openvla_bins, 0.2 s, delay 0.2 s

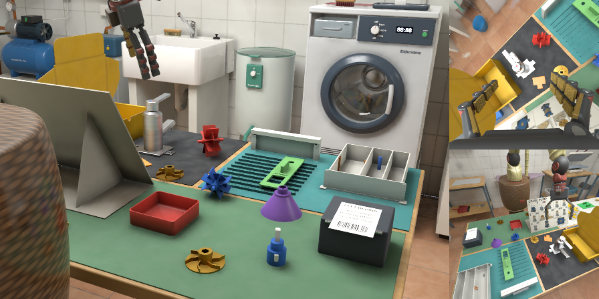R -213 -220 1252, 13 74 66, 46 54 -70, 120. Base. Camera 491, 2 -94 -34

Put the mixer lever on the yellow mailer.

123 133 141 122 108 108 232 128 128 128
